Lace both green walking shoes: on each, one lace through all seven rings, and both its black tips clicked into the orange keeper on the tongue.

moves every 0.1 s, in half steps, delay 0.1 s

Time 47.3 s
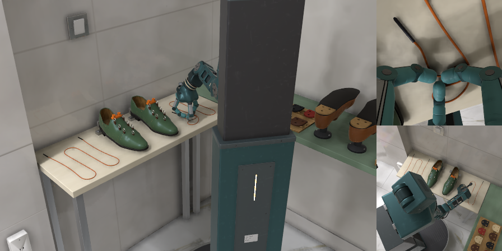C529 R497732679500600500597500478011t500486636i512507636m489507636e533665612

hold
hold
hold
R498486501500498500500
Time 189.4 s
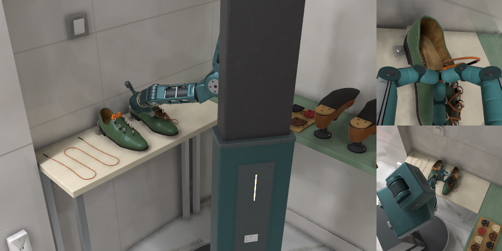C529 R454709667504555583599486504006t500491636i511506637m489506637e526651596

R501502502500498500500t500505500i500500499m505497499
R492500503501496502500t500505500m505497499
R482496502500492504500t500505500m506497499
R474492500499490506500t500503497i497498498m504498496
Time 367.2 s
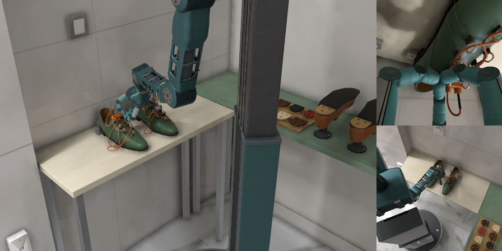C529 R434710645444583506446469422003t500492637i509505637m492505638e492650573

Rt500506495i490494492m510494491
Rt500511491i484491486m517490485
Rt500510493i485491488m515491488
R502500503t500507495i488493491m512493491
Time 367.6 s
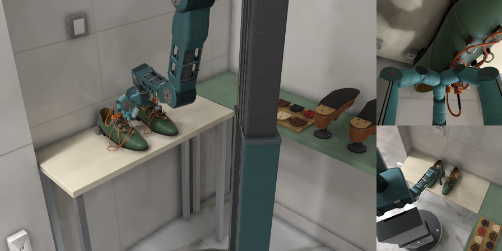C529 R434711645444583506446469422000t500493635i508505636m493504636e492650573

R506498513505502497500t500505497i492495494m509495494
R510498522507506493500t500502498i495497496m505497496
R512496526509506492500t500502499i496497496
R511496524507506493500m505497496
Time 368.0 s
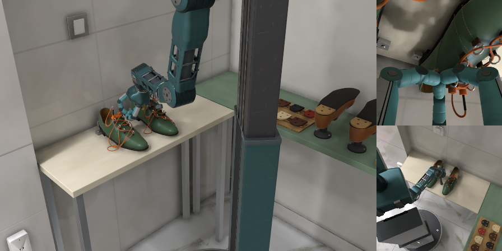C529 R435710648447584510443473422000t500493635i508505637m493504637e491650573

R509498513
Ri495497497
hold
hold
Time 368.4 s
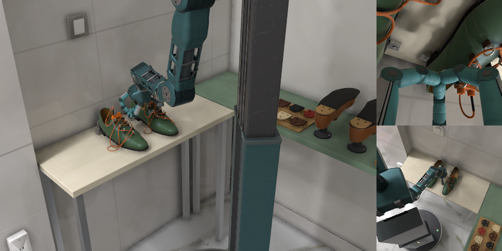C529 R437710651449585513441477423000t500493636i509505637m492504637e491650574

R513504501493512497500
R527508501485524495500
R544512495478538495500
R556516487474546493500
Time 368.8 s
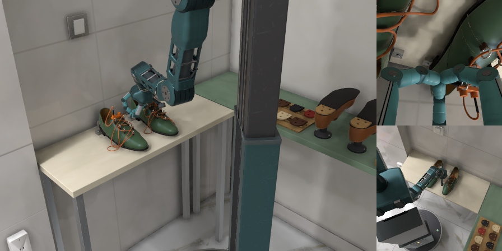C529 R440711651452587513432473432000t500493636i508505637m492504637e490649575

R562518481474550493500
R560520478477546494500
R560522475480542494500
R557522475481540493500
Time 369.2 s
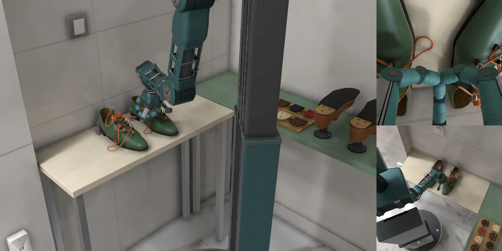C529 R453715647460591513413467463000t500493636i508505637m492504637e492649576

R559522474484538494500
R558522472487536494500
R560522471488534496500
R557520470491532497500
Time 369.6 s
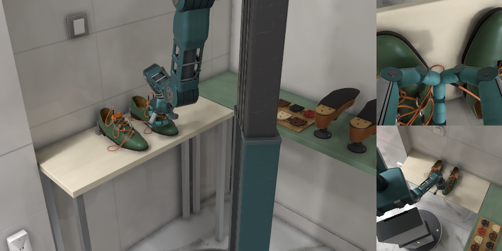C529 R465720641467594513406468491000t500493636i508505637m492504637e494650574

R557520466491532497500
R555520464491532497500
R552520462490534495500
R543518460491536494500
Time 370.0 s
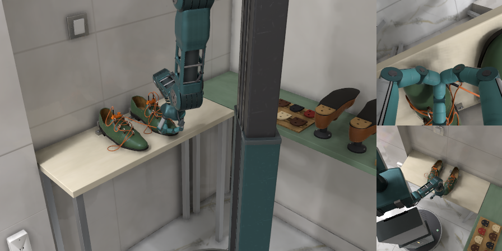C529 R477724635472595513406470515000t500493636i508505637m492504637e498651569

R514514462489540490500
R480510470486542490500
R452512488488534489500
R440516503492524491500
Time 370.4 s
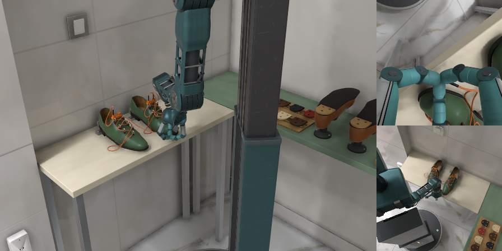C529 R478727627482598512413478543000t500493636i508505637m492504637e498651568

R450522511495512496500
R468524509497506499500
R487516506t500499499i498499497m503499497
Rt500495500i501501499m498501499
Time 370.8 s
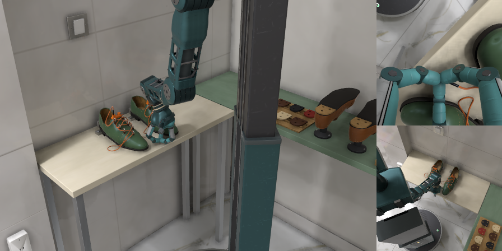C529 R469731629486599510416483551000t500493636i508505637m492504637e492649577

Rt500493501i504502500m495503500
Rt500494501i504503500m495503500
hold
hold
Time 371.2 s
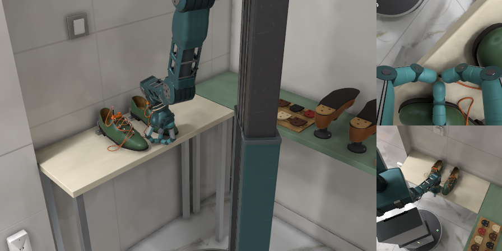C529 R469731629486598511416482551011t500486636i512507636m488507636e491649577

hold
hold
hold
hold
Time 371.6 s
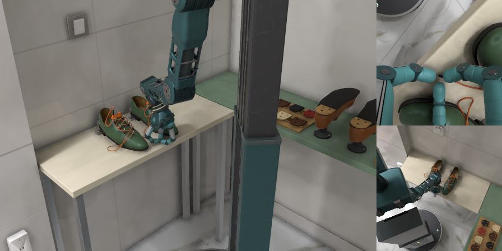C529 R469732629486598511416482551013t500485636i513507636m487507636e491649577

hold
hold
hold
hold
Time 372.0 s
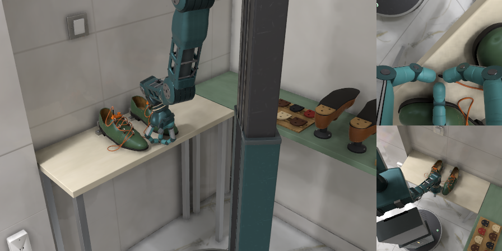C529 R469732629486598511416482551013t500485636i513507636m487507636e491649577

hold
hold
hold
hold
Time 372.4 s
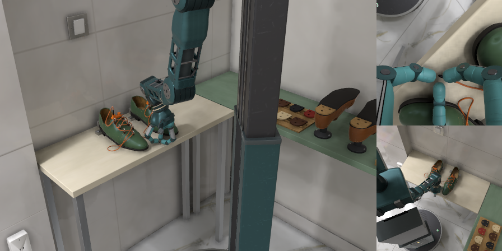C529 R469732629486598511416482551013t500485636i513507636m487507636e491649577

hold
hold
hold
hold
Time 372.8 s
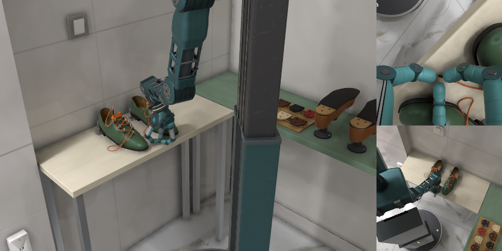C529 R469732629486598511416482551013t500485636i513507636m487507636e491649577

hold
hold
hold
hold
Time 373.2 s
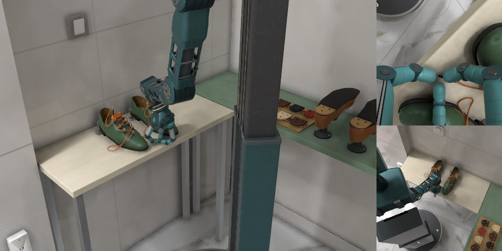C529 R469732629486598511416482551013t500485636i513507636m487507636e491649577

hold
hold
hold
hold
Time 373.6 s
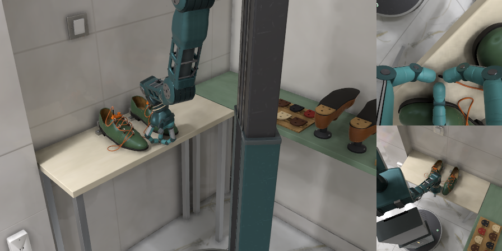C529 R469732629486598511416482551013t500485636i513507636m487507636e491649577

hold
hold
hold
hold
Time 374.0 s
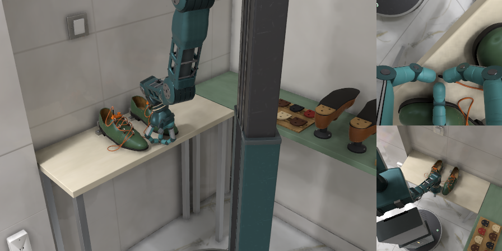C529 R469732629486598511416482551013t500485636i513507636m487507636e491649577

hold
hold
R497486502499492498500
R493474504500478496500
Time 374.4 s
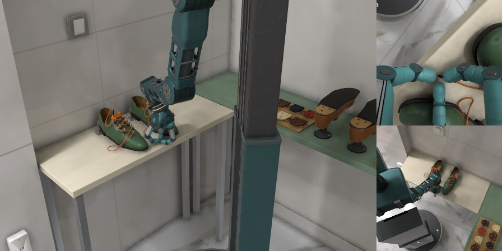C529 R469731629486598510416483551013t500485636i513507636m487507636e491649577

R487476509499444491500
R480490513499410484500
R473494517499390479500
R472492516499390479500
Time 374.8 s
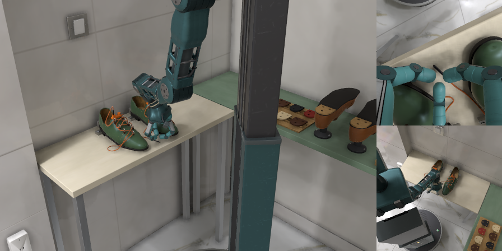C529 R466728631491599504401490508013t500485636i513507636m487507636e489648577

R477496512499412484500
R484502508498438489500
R492502505498468494500
hold
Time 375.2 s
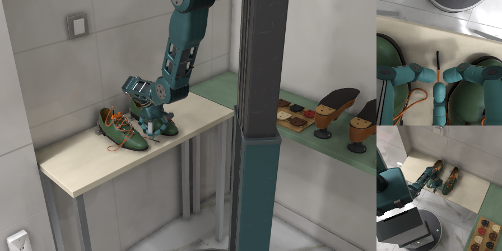C529 R462727634500600500412500453013t500485636i513507636m487507636e486648577

hold
hold
R501510497
R502520496
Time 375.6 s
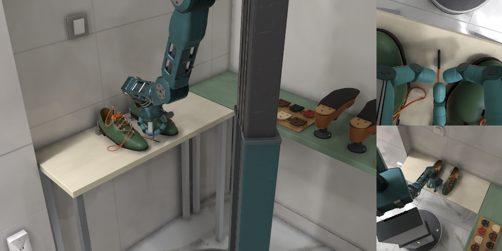C529 R462727634501600500412500452013t500485636i513507636m487507636e485648577

R502524499
R499522503501502502500
R499518503
R498516501
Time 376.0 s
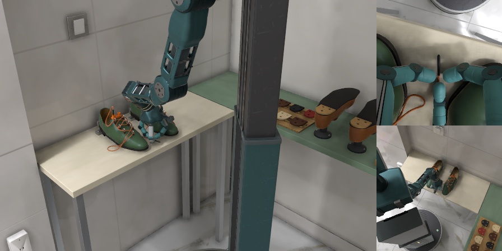C529 R462732634500600500412500453013t500485636i513507636m487507636e485647578

R500510500
hold
Rm499501502
Rt500503500i498499500m500500502
